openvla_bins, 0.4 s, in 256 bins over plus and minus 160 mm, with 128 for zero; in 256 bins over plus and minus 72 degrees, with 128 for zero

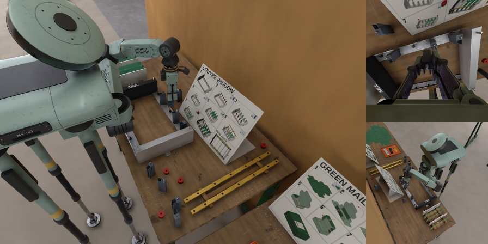R -54 -132 1081, 0 70 72, 20 70 -68, 21. Base. Camera 871, 0 -69 -72

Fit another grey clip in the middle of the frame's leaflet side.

117 135 189 127 111 111 1 128 128 128
